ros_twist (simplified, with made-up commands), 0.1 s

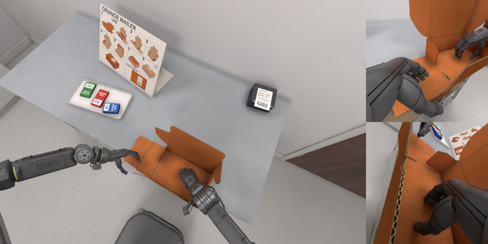R 492 -17 15, 1 0 -100, 50 87 0, 44, tips 12 11 104, 18 68 105, 3 68 105, -10 69 103, -23 70 92. L 434 220 53, -24 -67 -70, -96 27 7, 60, tips 13 -3 104, 18 -76 105, 4 -75 106, -10 -76 102, -24 -78 91. Base. Camera 419 -19 851, 35 16 -92, 47 -88 2

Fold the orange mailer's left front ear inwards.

right_twist: {linear: {x: 0.000, y: 0.000, z: 0.000}, angular: {x: 0.00, y: 0.00, z: 0.00}}
right_gripper: {position: 0.049}
right_thumb: {thumb_x: 0.000, thumb_y: 0.000, thumb_z: 0.000}
right_index: {index_x: 0.000, index_y: 0.000, index_z: 0.000}
right_middle: {middle_x: 0.009, middle_y: 0.000, middle_z: -0.010}
right_ring: {ring_x: 0.000, ring_y: 0.000, ring_z: 0.000}
right_little: {little_x: 0.000, little_y: 0.000, little_z: 0.000}
left_twist: {linear: {x: -0.001, y: -0.065, z: 0.004}, angular: {x: 0.00, y: 0.00, z: 0.00}}
left_gripper: {position: 0.060}
left_thumb: {thumb_x: 0.000, thumb_y: 0.000, thumb_z: 0.000}
left_index: {index_x: 0.000, index_y: 0.000, index_z: 0.000}
left_middle: {middle_x: 0.000, middle_y: 0.000, middle_z: 0.000}
left_ring: {ring_x: 0.000, ring_y: 0.000, ring_z: 0.000}
left_little: {little_x: 0.000, little_y: 0.000, little_z: 0.000}
cmd_vel: {linear: {x: 0.000, y: 0.000}, angular: {z: 0.00}}
